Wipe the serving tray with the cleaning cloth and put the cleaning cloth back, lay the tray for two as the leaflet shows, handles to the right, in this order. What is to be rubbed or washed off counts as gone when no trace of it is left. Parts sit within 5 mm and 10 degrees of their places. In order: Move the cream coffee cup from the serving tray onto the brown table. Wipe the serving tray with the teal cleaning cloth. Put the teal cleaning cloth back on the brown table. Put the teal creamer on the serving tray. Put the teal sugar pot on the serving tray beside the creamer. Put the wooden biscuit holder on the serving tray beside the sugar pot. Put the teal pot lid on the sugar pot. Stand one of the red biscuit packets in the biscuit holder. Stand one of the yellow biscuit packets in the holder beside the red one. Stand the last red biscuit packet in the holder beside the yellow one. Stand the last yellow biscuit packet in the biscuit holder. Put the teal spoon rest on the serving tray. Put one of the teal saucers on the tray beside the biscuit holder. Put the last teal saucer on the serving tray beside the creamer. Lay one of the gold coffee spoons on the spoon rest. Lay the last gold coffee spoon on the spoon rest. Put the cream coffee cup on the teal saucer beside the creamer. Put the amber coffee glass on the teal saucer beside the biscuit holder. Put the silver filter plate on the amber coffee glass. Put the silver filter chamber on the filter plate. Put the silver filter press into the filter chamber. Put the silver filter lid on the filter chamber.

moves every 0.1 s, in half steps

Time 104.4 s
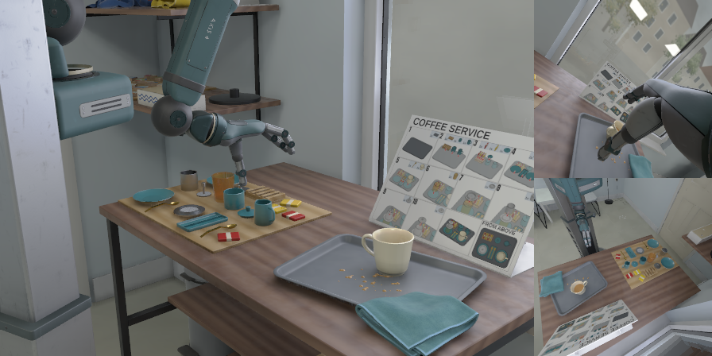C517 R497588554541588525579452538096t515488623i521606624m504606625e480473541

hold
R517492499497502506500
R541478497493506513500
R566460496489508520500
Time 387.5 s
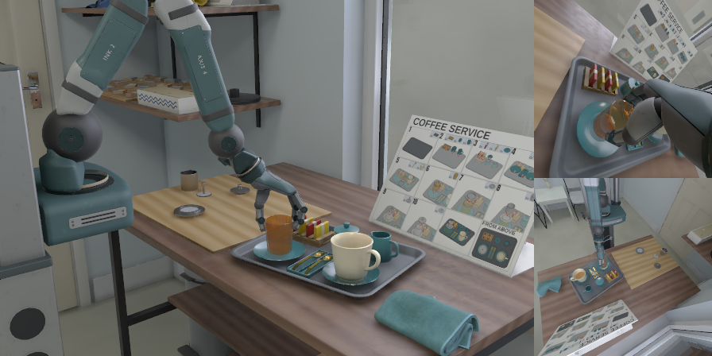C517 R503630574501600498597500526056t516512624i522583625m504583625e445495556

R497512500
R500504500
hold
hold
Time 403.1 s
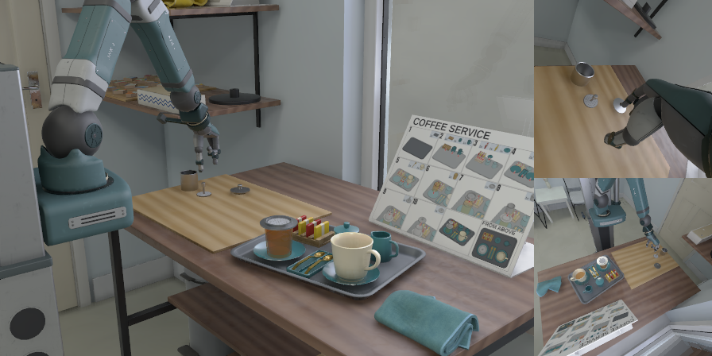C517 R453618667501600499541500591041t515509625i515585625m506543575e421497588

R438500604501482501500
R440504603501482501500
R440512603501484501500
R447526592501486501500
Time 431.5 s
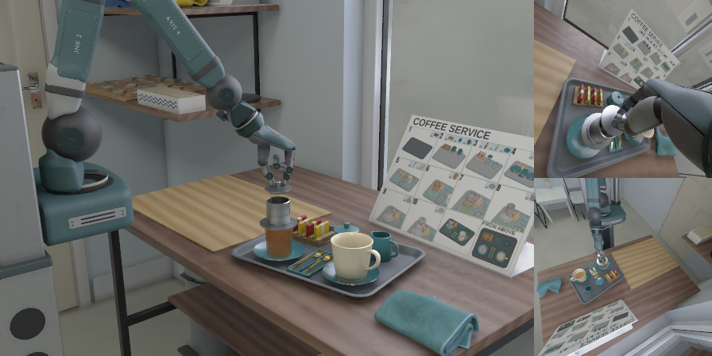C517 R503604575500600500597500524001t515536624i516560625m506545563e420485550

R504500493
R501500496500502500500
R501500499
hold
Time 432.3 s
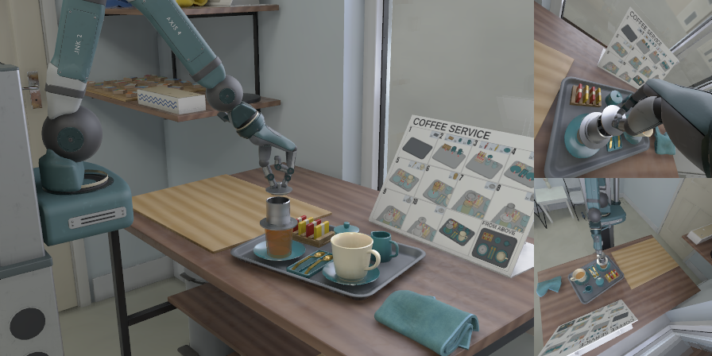C517 R503604573500600500597500523001t515536624i516560625m506545563e421485550

R494530500
R497524500
R499514499
hold
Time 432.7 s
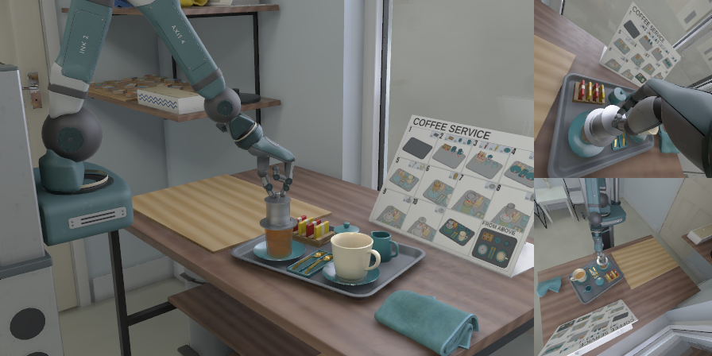C517 R502610573501600501598499522001t515536624i516560625m506545563e425486551

R500500500
hold
hold
hold
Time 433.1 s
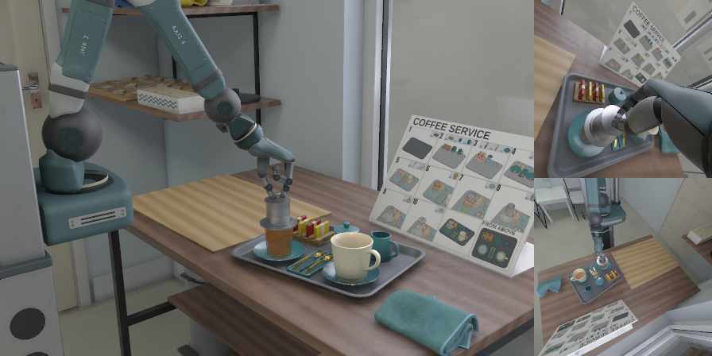C517 R502610573501600501598499522001t516536624i516560625m506545563e425486551

Rt501506498i501494498
Rt500501500i500499500
Rt500498500i500502500
Rt500496500i500504500
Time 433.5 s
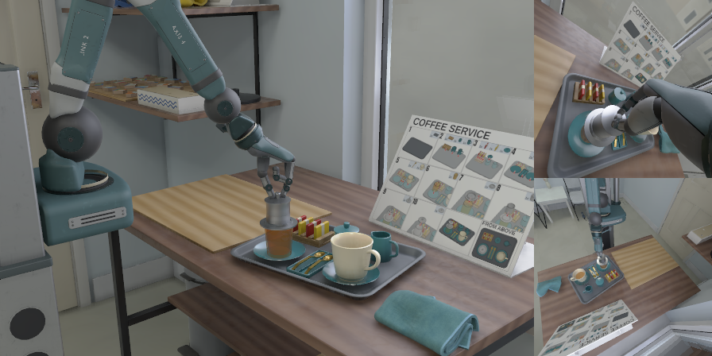C517 R502610573501600501598499522003t515535625i516561626m506545563e425486551

Rt500491500i500507500m500500502
Ri499507500m500497504
Rt500495500i499503500m500500505
Rm500500506
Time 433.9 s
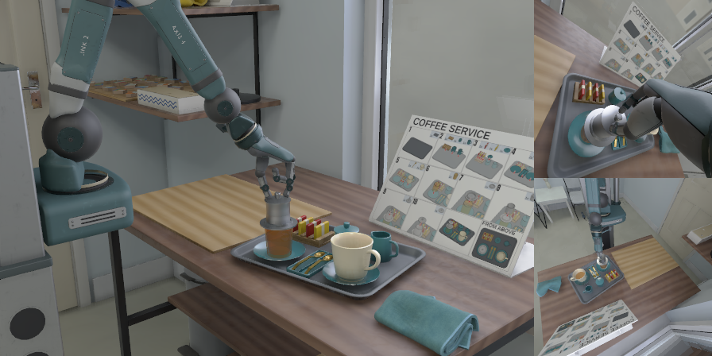C517 R502610573501600501598499522013t515527625i515568625m506543565e425486551

R500494500m500500503
R500484500i500499500m500498504
R496476507500498500500m500499504
R491472519500494500500
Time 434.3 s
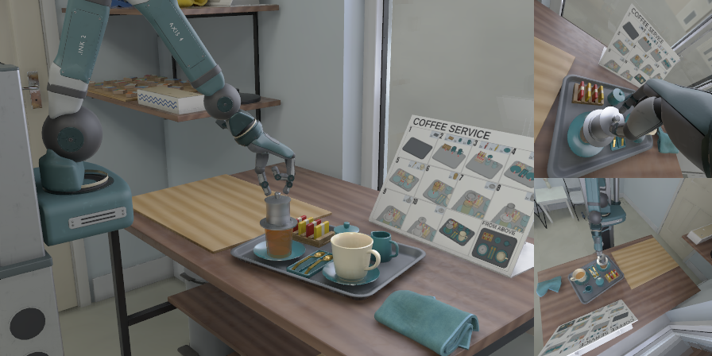C517 R502607574501600501597499522013t515527624i515568625m507542571e422485551

R480474539500488500500t500488500i500511500
R468478563500482500500t500482500i500517500m500501502
R458482581500476500500t500484500
R454482588500472500500
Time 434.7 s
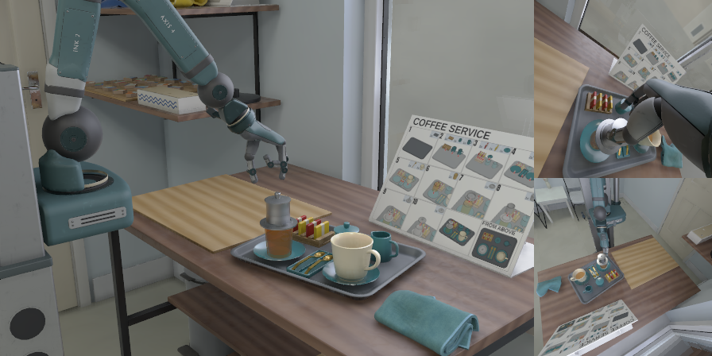C517 R498603583501600501595499532032t515515625i515580626m507543574e416484551

R452484592500472500500
R452484595501472501500
R454484591501474501500
R456486582501476501500
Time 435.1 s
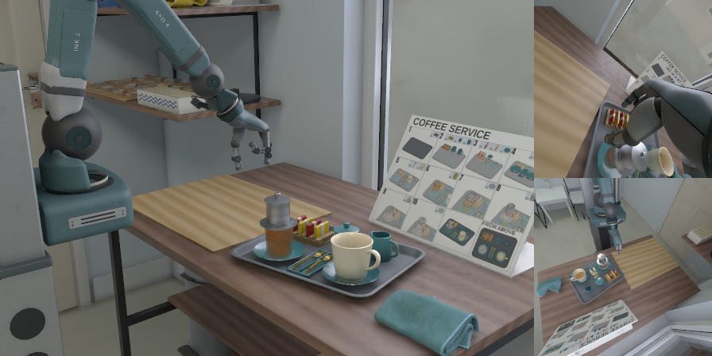C517 R488599602501600501586499552040t515509624i515584625m507543574e412484552

R465490563501482501500
R479494540501490501500
R488496522
R493498510500498500500
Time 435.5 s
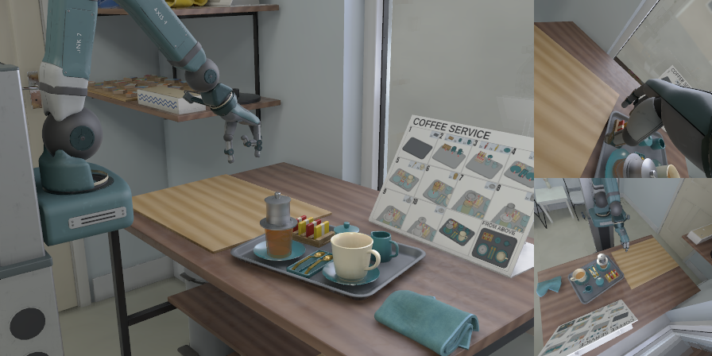C517 R483598611500600501581499559040t515509624i515584625m507543574e412484553

R496498507500498500500
hold
hold
hold
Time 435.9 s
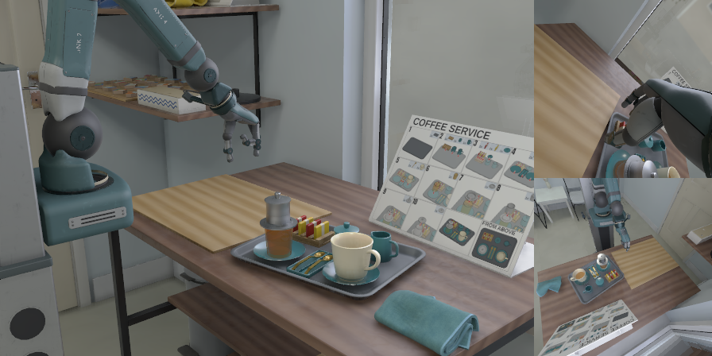C517 R483598612500600501580499560040t515509624i515584625m507543574e411484553

hold
hold
hold
hold
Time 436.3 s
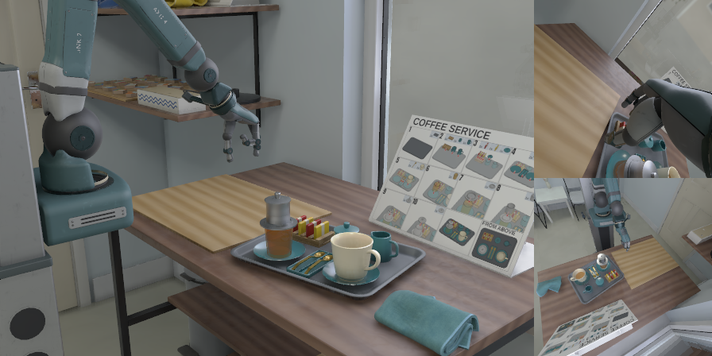C517 R482598612500600501580499560040t515509624i515584625m507543574e411484553

hold
hold
hold
hold
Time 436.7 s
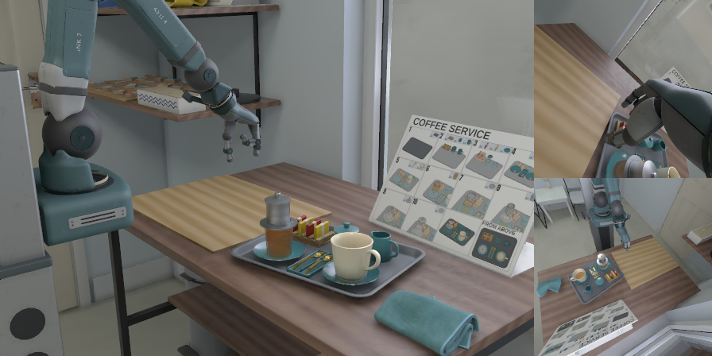C517 R483598612500600501580499560040t515509624i515584625m507543574e411484553

hold
hold
hold
hold
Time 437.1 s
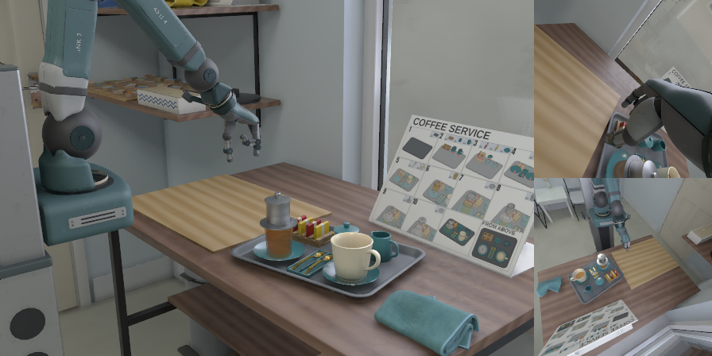C517 R483598612500600501580499560040t515509624i515584625m507543574e411484553

done
